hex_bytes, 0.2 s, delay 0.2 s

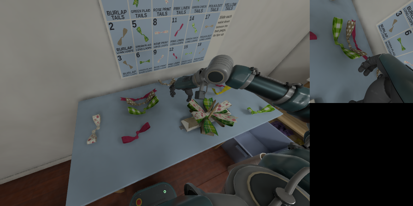R 129 381 375, 11 98 15, -85 2 53, 63, tips 15 8 125, 24 86 126, 6 86 125, -10 40 66, -21 39 60. Base. Head -17 49. Camera 1407, 0 75 66, 100 0 0

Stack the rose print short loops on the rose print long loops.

944A728467B27F062356D800800800800800800800800800800800800800800800800800800800800
